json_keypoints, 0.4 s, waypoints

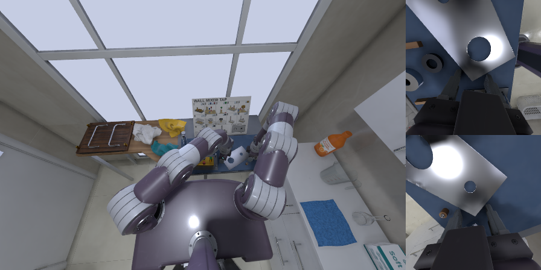R 374 -376 25, 1 -2 -100, 94 -34 1, 56. L 378 -177 24, -1 0 -100, -94 33 1, 56. Base. Camera 12 -9 923, 53 -4 -84, -9 -100 0
{"right": {"points": [373.6, -373.6, 144.6, 338.3, -362.7, 24.2, 410.1, -388.8, 25.0]}, "left": {"points": [378.6, -176.9, 144.3, 341.8, -164.0, 24.6, 413.4, -189.2, 24.0]}, "base": [0.0, 0.0, 0.000]}

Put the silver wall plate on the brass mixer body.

{"right": {"points": [374.2, -364.1, 142.7, 339.1, -353.5, 22.2, 410.9, -379.7, 23.2]}, "left": {"points": [377.8, -185.6, 143.3, 341.2, -172.4, 23.6, 412.7, -198.1, 23.0]}, "base": [-0.1, 0.0, 0.000]}
